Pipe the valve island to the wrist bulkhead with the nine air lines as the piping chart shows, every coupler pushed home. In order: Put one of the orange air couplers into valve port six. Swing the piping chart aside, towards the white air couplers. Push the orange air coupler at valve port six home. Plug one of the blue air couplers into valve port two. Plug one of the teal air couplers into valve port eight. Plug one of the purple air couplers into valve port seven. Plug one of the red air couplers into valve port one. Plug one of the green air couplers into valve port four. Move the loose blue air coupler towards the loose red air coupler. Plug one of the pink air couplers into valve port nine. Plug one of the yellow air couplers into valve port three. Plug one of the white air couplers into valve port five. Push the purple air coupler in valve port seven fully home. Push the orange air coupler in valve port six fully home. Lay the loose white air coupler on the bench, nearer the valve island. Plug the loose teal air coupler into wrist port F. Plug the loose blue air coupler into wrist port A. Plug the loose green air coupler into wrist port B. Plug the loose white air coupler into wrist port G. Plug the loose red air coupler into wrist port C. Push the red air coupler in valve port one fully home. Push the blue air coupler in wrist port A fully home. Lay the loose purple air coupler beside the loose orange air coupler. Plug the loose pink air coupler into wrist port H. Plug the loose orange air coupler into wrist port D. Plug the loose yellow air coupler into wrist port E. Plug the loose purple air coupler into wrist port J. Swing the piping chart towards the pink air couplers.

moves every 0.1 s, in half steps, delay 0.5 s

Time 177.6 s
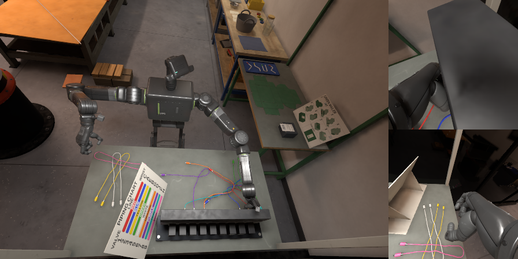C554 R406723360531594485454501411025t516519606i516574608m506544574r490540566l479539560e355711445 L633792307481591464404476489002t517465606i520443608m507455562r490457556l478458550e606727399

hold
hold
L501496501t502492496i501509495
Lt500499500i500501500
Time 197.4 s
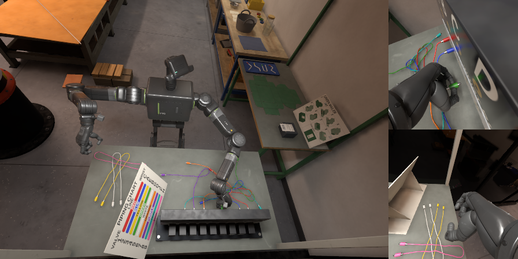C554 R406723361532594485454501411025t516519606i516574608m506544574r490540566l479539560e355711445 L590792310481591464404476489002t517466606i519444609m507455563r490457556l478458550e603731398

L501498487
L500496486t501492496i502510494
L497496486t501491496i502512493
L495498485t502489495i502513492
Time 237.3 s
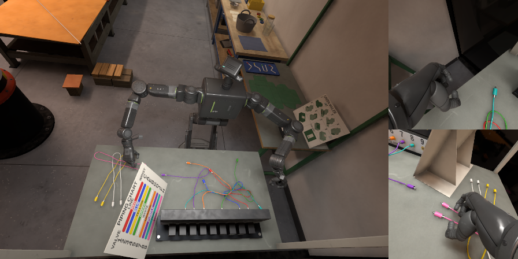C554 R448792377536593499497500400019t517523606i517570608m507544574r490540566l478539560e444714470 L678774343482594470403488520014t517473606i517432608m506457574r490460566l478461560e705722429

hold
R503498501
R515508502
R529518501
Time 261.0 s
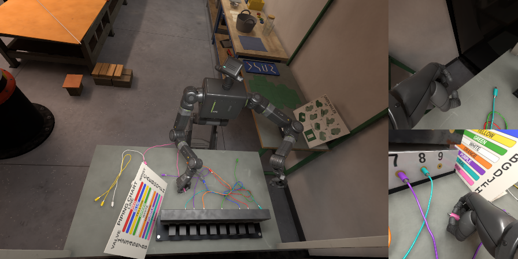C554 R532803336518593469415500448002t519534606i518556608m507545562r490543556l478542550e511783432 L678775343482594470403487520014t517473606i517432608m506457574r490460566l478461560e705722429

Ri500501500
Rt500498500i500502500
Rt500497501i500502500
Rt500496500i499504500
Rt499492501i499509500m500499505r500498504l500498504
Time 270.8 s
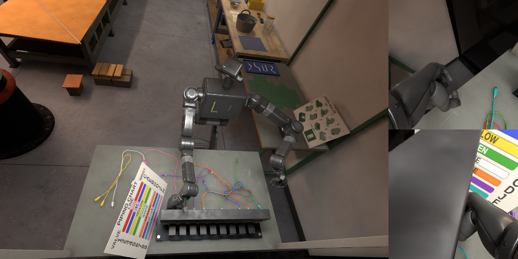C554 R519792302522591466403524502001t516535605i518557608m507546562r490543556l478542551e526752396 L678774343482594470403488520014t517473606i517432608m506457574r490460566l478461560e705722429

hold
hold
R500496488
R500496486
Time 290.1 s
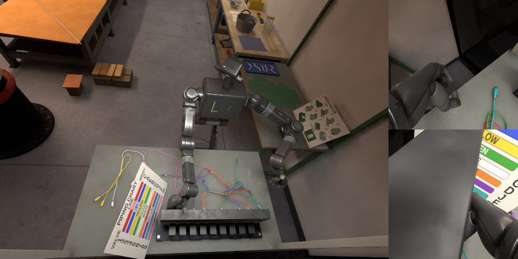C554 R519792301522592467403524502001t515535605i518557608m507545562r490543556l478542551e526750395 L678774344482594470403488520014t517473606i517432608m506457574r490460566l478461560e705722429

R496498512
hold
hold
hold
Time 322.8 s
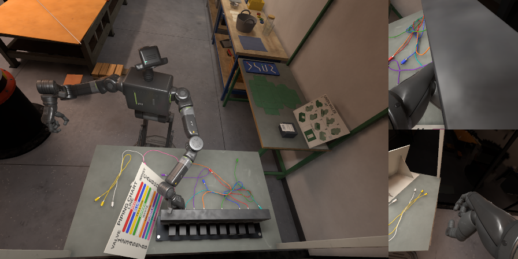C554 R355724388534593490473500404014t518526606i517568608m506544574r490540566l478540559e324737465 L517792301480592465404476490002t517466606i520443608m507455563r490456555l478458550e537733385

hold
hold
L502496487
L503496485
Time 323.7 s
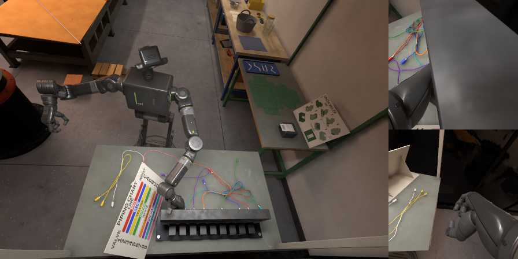C554 R355724388534593490473500404014t518526606i517568608m506544574r490540566l478540559e324737465 L517792301481592465404476490002t517465605i519443608m507455563r490456555l478458550e536733385

L501498510
L500498512
hold
Lt503487494i502514491
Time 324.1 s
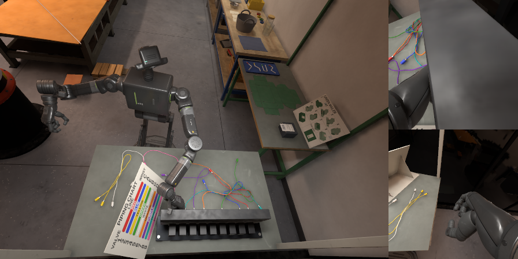C554 R355724388534593490473500404014t518526606i517568608m506544574r490540566l478540559e324737465 L517792300481592465404476490002t516465605i519443608m507455563r490456555l478458550e536733385

L500498507t503486493i502515490
hold
hold
hold
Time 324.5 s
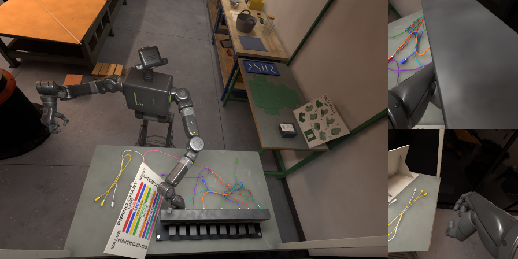C554 R355724387534593490473500404014t518526606i517568608m506544574r490540566l478540559e324737465 L517792301480591465404476490002t519466606i520443608m507455563r490456555l478458550e538733385

L500498514
L500498522
L499500531e523498508
L501498532t500487493i502513491
L500498533t500492496i501509494m500500499
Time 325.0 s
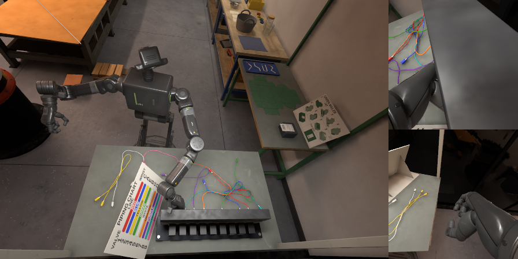C554 R355724387534593490473500404014t518526606i517568608m506544574r490540566l478540559e324737465 L517792301480592465404475490002t519466606i519443608m507455563r490456555l478458550e538733385

L500500533t500494498i501507496
L500498533
L502498537
L501498539t500494497
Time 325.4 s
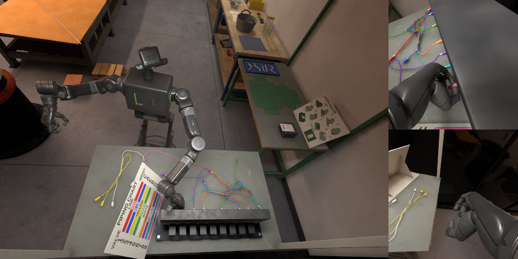C554 R355724388535593490473500404014t518526606i517568608m506544574r490540566l478540559e324737465 L517792304480592465404475490002t520466606i519444608m507455563r490456555l478458550e541733387

L501500539
L501498524
hold
hold
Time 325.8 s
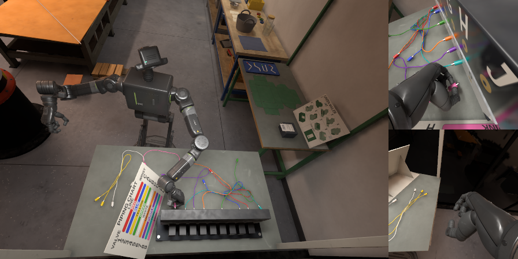C554 R355724387534593490473500404014t518526606i517568608m506544574r490540566l478540559e324737465 L517792311480592465404476490002t520466607i519443608m507455562r490456555l478458550e546734389

hold
hold
hold
hold
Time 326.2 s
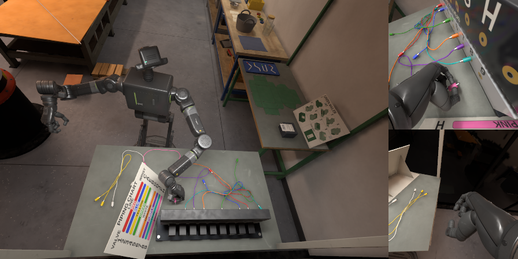C554 R355724388534593490473500404014t518526606i517568608m506544574r490540566l478540559e324737465 L516792317480591465404475490002t520466606i520443608m507455562r490456555l478458550e551735392

hold
hold
hold
hold
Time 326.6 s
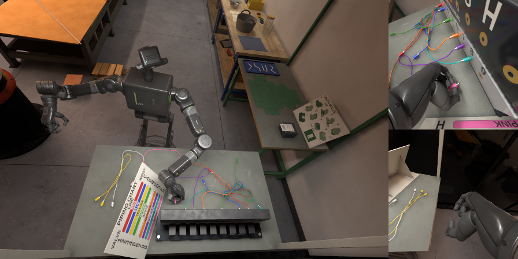C554 R355724387534593490473500404014t518526606i517568608m506544574r490540566l478540559e324737465 L516792317480592465404475490002t520466606i520443608m507455562r490456555l478458550e551735392

L503498488
L503498473
L505498460
L501500458498502499500
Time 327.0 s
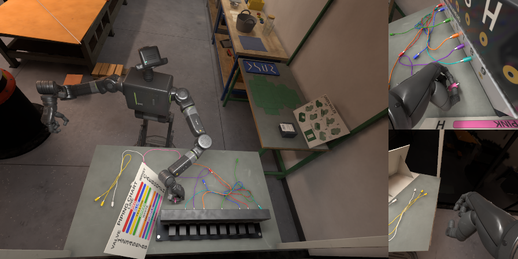C554 R355724388534593490473500404014t518526606i517568608m506544574r490540566l478540559e324737465 L516792317480592465404475490002t520466606i520443608m507455562r490456555l478458550e551735392

L503498462
L503498466t500493496i500508495m500500501
L503498473t500494497i500507496
L503498481
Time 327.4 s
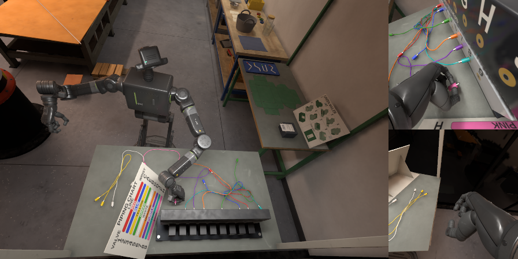C554 R355724388534593490473500404014t518526606i517568608m506544574r490540566l478540559e324737465 L517792315480592465404476490002t519466606i520443608m507455562r490456555l478458550e549735391

L502498487
L503498488
L503498488
L503496488
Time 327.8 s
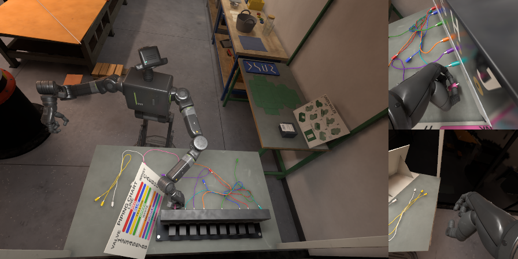C554 R355724387534593490473500404014t518526606i517568608m506544574r490540566l478540559e324737465 L517792307481592465403476491002t519466606i519444608m507455562r490456555l478458550e543734388

L502496489
L502496487
L502498487t501492496i502508495
L499498487t501490496i502510494
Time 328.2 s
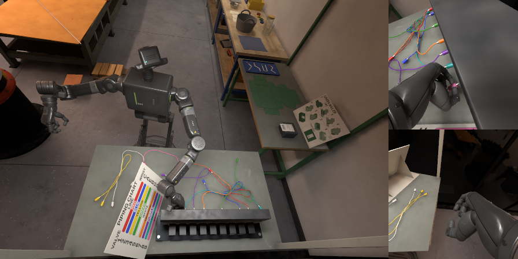C554 R355724387534593490473500404014t518526606i517568608m506544574r490540566l478540559e324737465 L517792303481592465403476491002t519466606i518444608m507455563r490456555l478458550e540734386

L500496488t502489495i503512493
L503496488t503488494i503513492
L505498489t503486493i503515491
L505500492t503485492i503515490
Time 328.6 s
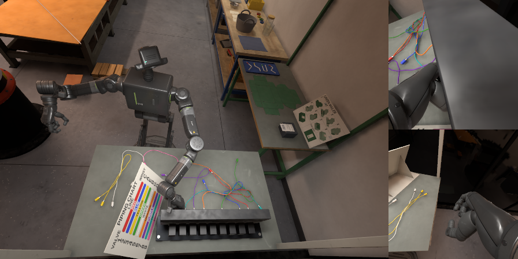C554 R355724388534593490473500404014t518526606i517568608m506544574r490540566l478540559e324737465 L517792301481592465403476491002t518466606i518443608m507455563r490456555l478458550e537733385

L503502492
L501502491
hold
L500498493
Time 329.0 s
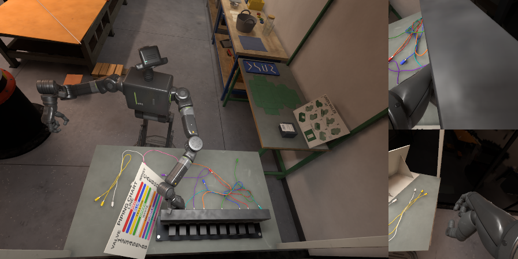C554 R355724388534593490473500404014t518526606i517568608m506544574r490540566l478540559e324737465 L517792300481592465403476491002t517466606i518443608m507455563r490456555l478458550e536733385

Le498492496
hold
hold
Lt505486493
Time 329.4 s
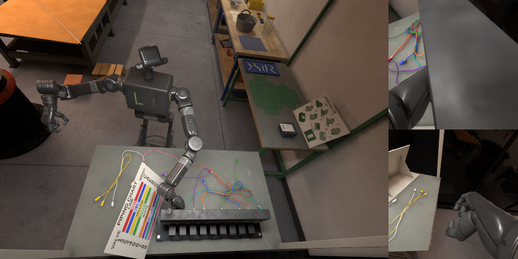C554 R355724388534593490473500404014t518526606i517568608m506544574r490540566l478540559e324737465 L518792300481592465403476491002t516465605i520443608m507455563r490456555l478458550e536733385

hold
hold
L501498491
hold
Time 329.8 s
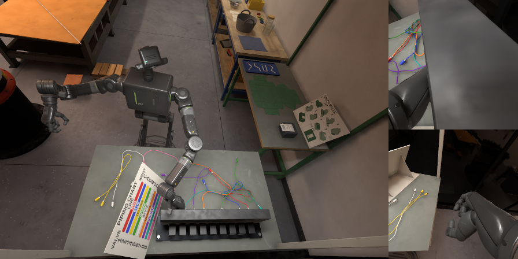C554 R355724388534593490473500404014t518526606i517568608m506544574r490540566l478540559e324737465 L518792300481592465403476491002t516465605i520443608m507455563r490456555l478458550e536732384

hold
hold
hold
L501498496
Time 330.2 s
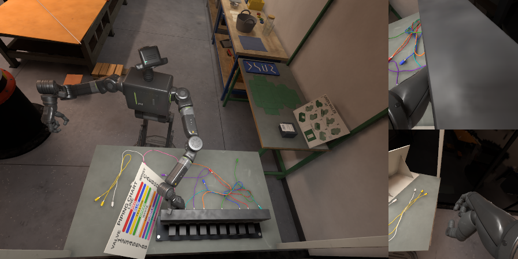C554 R355724388534593490473500404014t518526606i517568608m506544574r490540566l478540559e324737465 L518792300481592465403476491002t516465606i520443608m507455563r490456555l478458550e536732384

L502498501
L501498506
hold
L499498504
Lt503490495i501512492
Lt503495498i500508495m500500499
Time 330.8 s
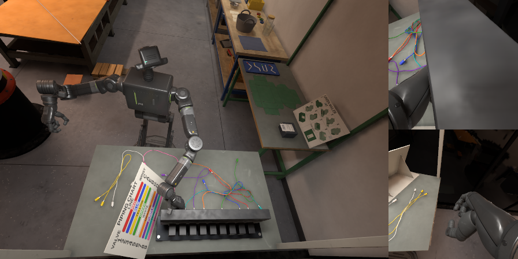C554 R355724388534593490473500404014t518526606i517568608m506544574r490540566l478540559e324737465 L518792300481591465403476491002t517465606i520443608m507455563r490456555l478458550e536732385

Lt502494497i499509494
L500498500t502494498
Lt502493497i501508495
Lt502492496i502509494m500500501
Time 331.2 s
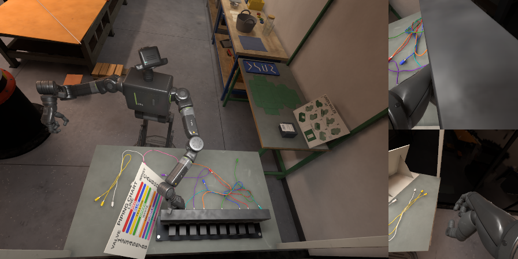C554 R355724387534593490473500404014t518526606i517568608m506544574r490540566l478540559e324737465 L517792300481591465403476491002t518465606i520443608m507455563r490456555l478458550e537733385

L501500503t502489495i502511493
L501498510t502487494i503513492
L500498519t502486493i503514491
L500500529t502485492i503515490
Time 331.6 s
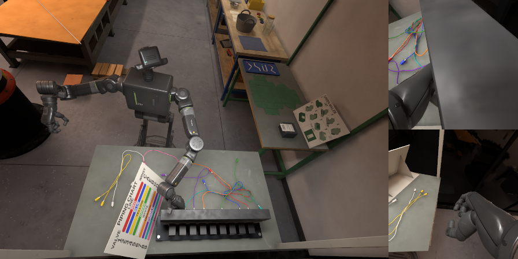C554 R355724387534593490473500404014t518526606i517568608m506544574r490540566l478540559e324737465 L517792300481591465403476491002t519466606i518443608m507455562r490456555l478458550e537733385

L500500536
L502496534t500487493i503513491
L503498533t499492496i501509494m500500499
L500500533t499495497i501507496
L500500536
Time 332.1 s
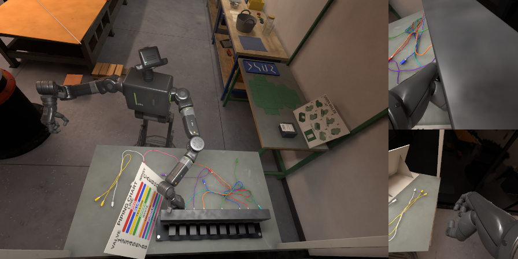C554 R355725387534593490473500404014t518526606i517568608m506544574r490540566l478540559e324737465 L517792302480591465403476491002t521466606i519443608m507455563r490456555l478458550e539733385

L501498539e527498513
L502498537e526496512
L500498526
hold
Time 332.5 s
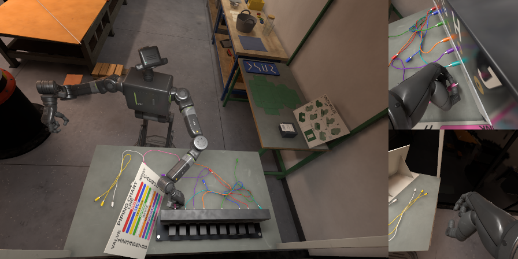C554 R355724388535593490473500404014t518526606i517568608m506544574r490540566l478540559e324737465 L517792309481591464403476491002t520466606i518443608m507455562r490456555l478458550e544734388

hold
L503498499
hold
L502482501501504498500
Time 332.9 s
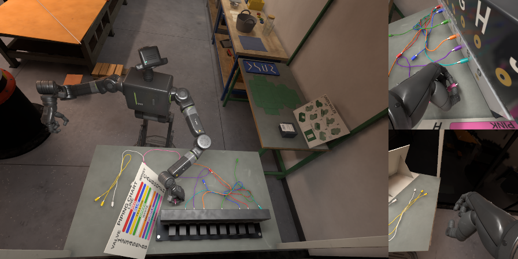C554 R355724388534593490473500404014t518526606i517568608m506544574r490540566l478540559e324737465 L517792316481591464403476491002t520466606i518443608m507455562r490456555l478458550e549734391

L503456502501512496500
L507442519499522490500
L518446550499530487500
L525464578497534486500
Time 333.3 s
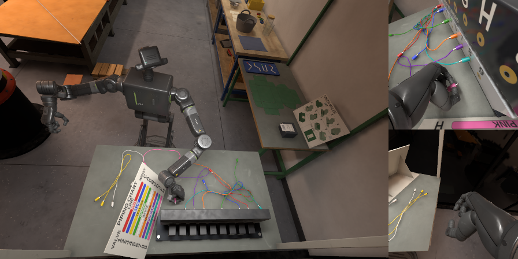C554 R355724387534593490473500404014t518526606i517568608m506544574r490540566l478540559e324737465 L517792316481592465403476491002t520466606i518443608m507455562r490456555l478458550e550734391

L532480597497534486500t499492496i502509495m500500501e585484560
L533502603495534485500t499491495i502510494e580486564
L531518599495536485500t499489494i502511493e570488565
L524544580497534486500t500487494i503513492
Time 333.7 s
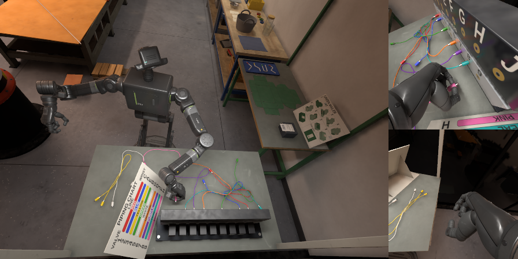C554 R355724387534593490473500404014t518526606i517568608m506544574r490540566l478540559e324737465 L517784318481592467402480501002t520466606i518443608m507455562r490456555l478458550e553731392

L515570550496528488500t500486493i503514491
L506584523495522492500t500485492i503515490
L503574507498514496500t499489494i502511493
L503554499499508497500i502512492
